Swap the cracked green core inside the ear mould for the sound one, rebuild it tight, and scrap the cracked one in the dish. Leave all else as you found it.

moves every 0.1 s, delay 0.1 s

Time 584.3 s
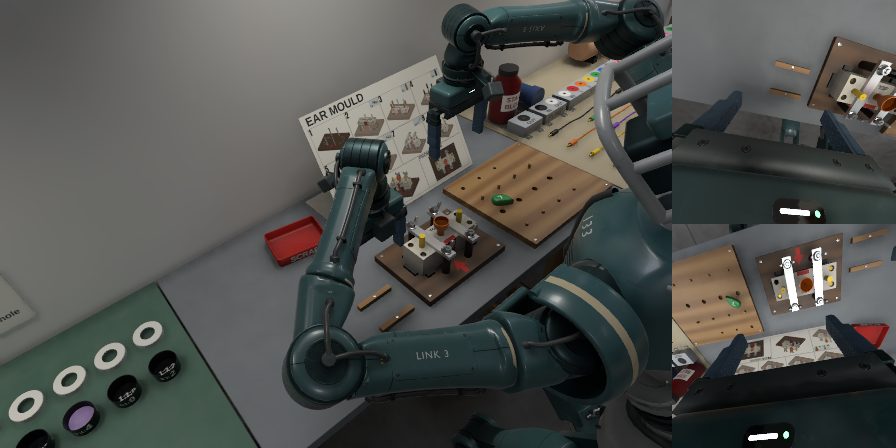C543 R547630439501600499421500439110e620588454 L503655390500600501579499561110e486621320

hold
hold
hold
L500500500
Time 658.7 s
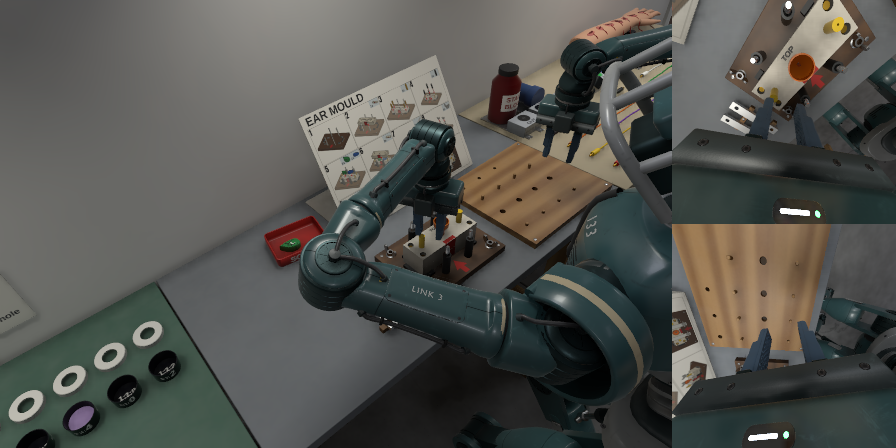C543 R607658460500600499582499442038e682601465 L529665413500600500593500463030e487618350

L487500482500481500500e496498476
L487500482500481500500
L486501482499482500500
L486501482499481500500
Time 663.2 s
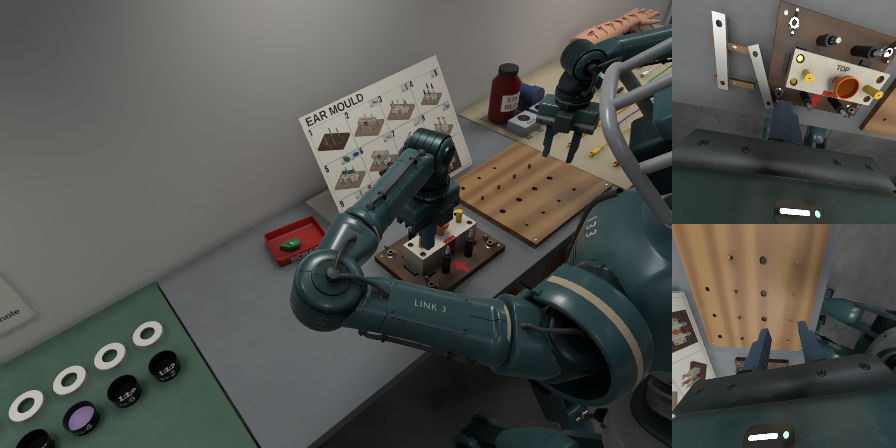C543 R607658460500600499582499442038e682601465 L528664405500600500580500560000e487615342

L492504498501494498530
L484509495502489496500
L478513493502485494500
L475514493502483494500
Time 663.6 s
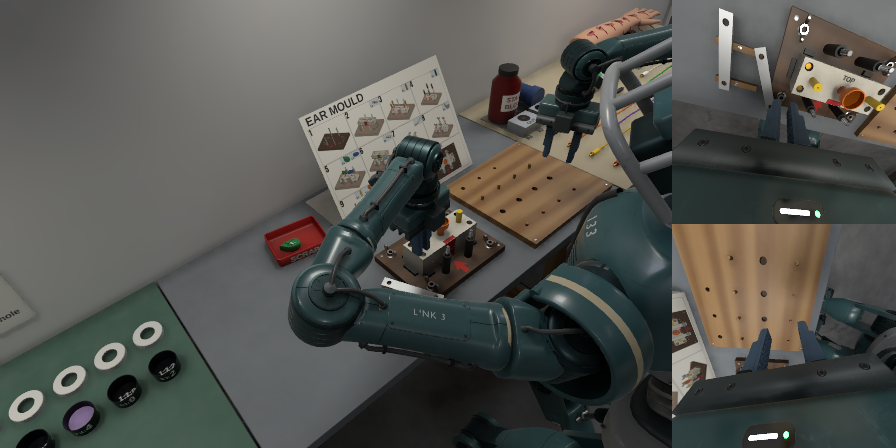C543 R607658460500600499582499442038e682601465 L523667404505600503571494570019e486619336

L473514493503482494500
L475515493503482494500
L482518495502486495500
L491520498501492497500
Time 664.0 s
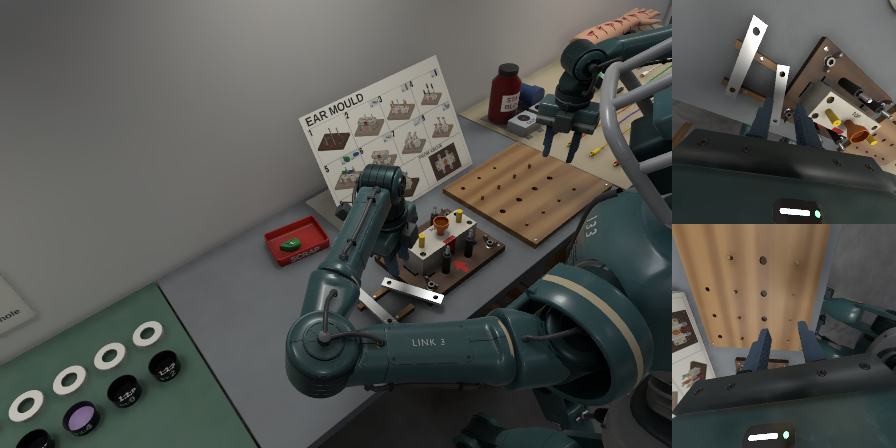C543 R607658460500600499582499442038e682601465 L513674401513599509551486585030e485626324

L497521501
L501519502500499500500
L502511501
hold
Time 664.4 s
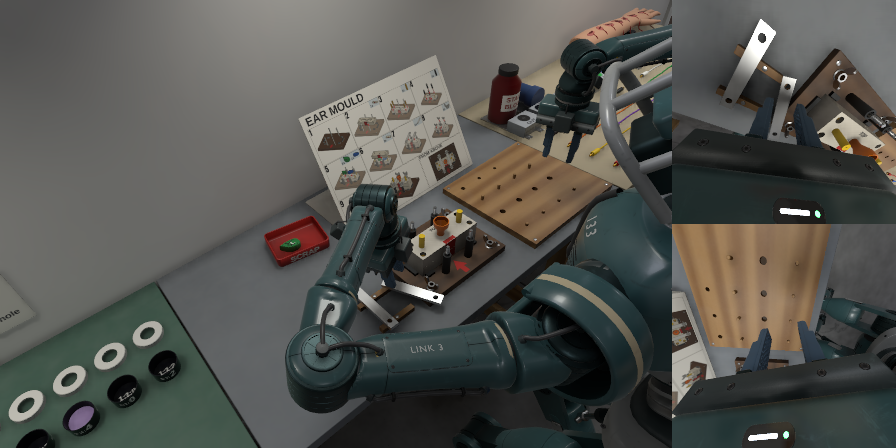C543 R607658460500600499582499442038e682601465 L513681401513599509548485586030e484629324

L500500500
hold
L500502501
L502511502
L504520503e499502504
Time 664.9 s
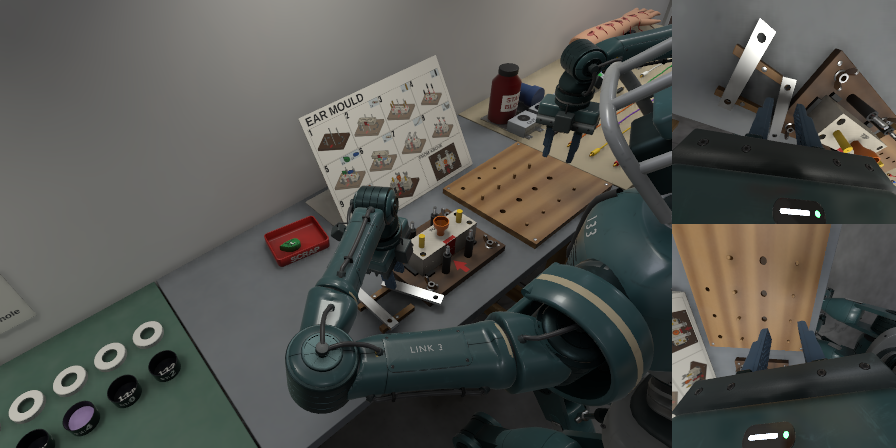C543 R607658460500600499582499442038e682601465 L513681401513599510548485586030e484629324

L504521503
L502515502
L501508501
hold
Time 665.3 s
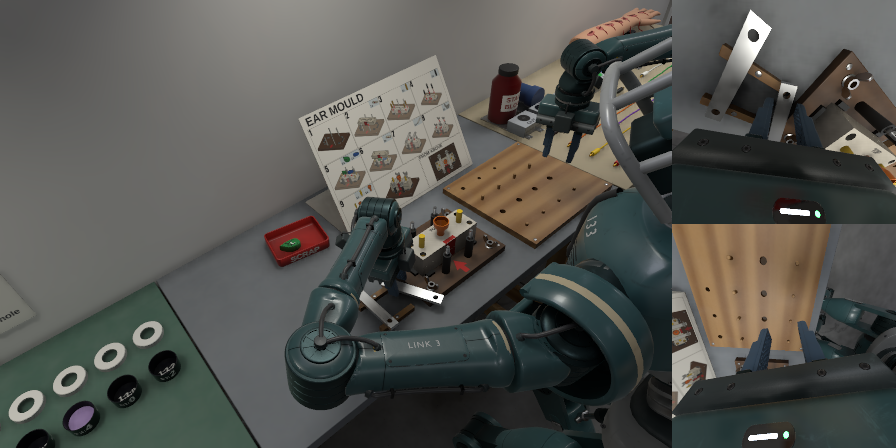C543 R607658460500600499582499442038e682601465 L514689402513599509548485586030e484630326

L500500500
L500500500501500500470
hold
hold
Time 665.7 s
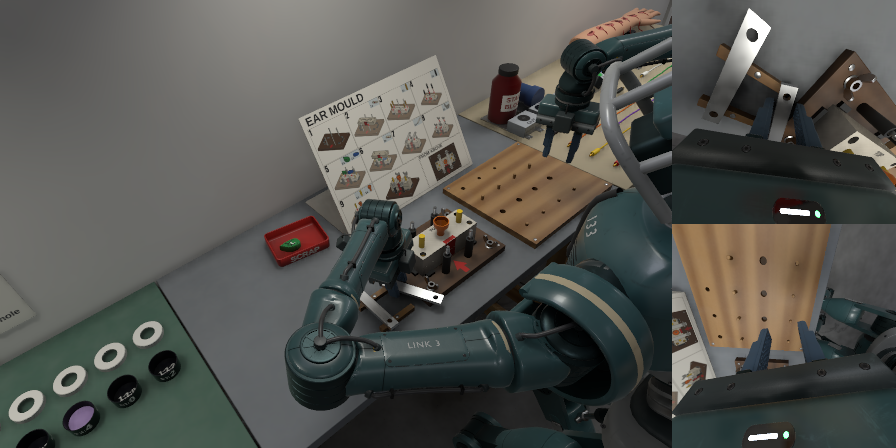C543 R607658460500600499582499442038e682601465 L514690403513599510548485586025e484630325

hold
hold
hold
L498489499499500501500
L498477498498501502500
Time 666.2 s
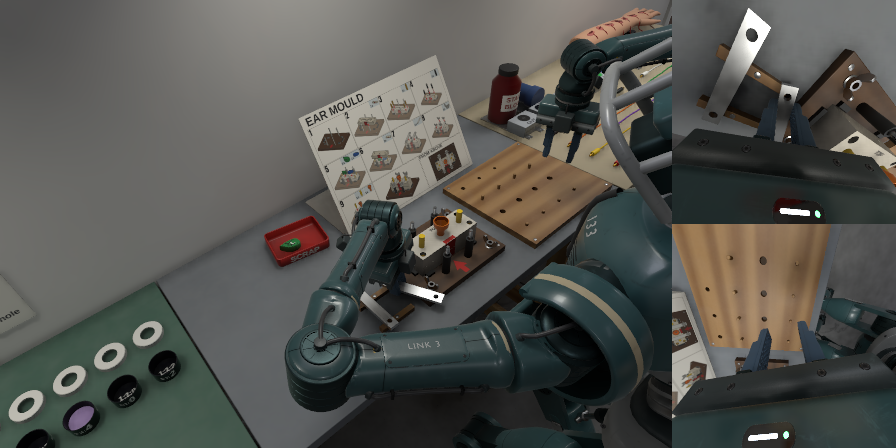C543 R607658460500600499582499442038e682601465 L514690402513599510548485586019e484630325

L498462499497504505500
L500453501495507508500
L507453510494509508500e504472530
L515461520495510507500e507470540
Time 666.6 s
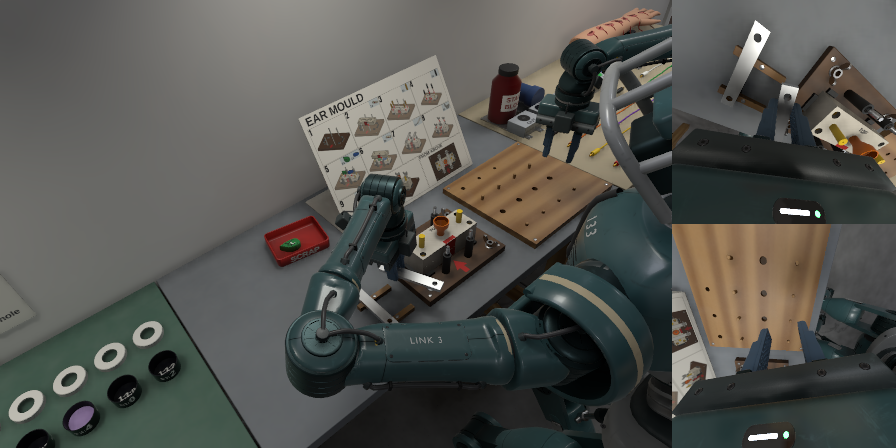C543 R607658460500600499582499442038e682601465 L514673403505600504555494583019e485621332

L524476531497511505500
L531490538499511502500
L534498541500511500500
L533500542501511499500
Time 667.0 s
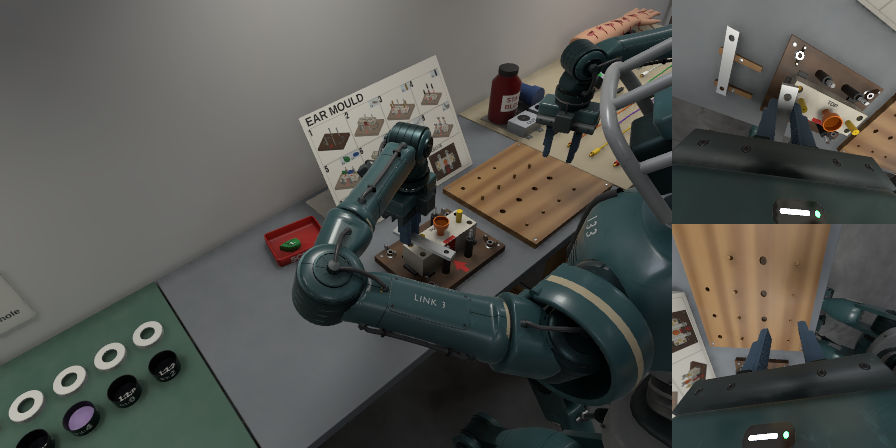C543 R607658460500600499582499442038e682601465 L524664417499600499568501574019e489614354

L533500541501511499500e520494546
L532501540501510500500
L525503531501508500500
L515506519500505500500
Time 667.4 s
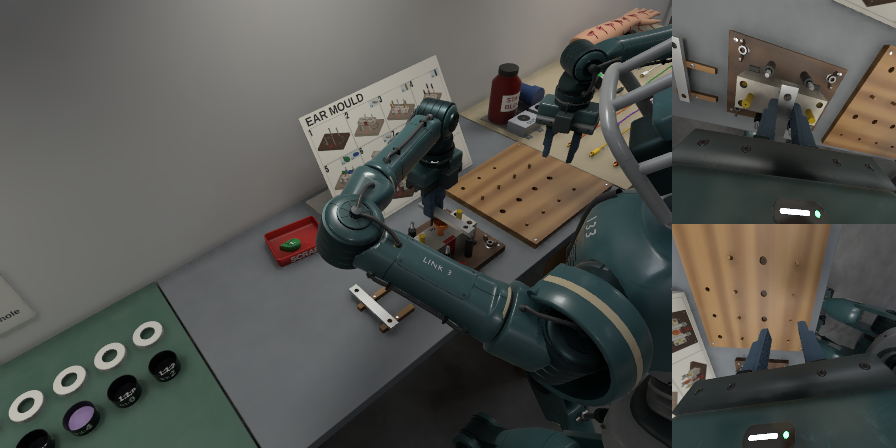C543 R607658460500600499582499442038e682601465 L538664434499600500578501562019e498613372

L506509509
L502511503
L500507500501500499500
hold
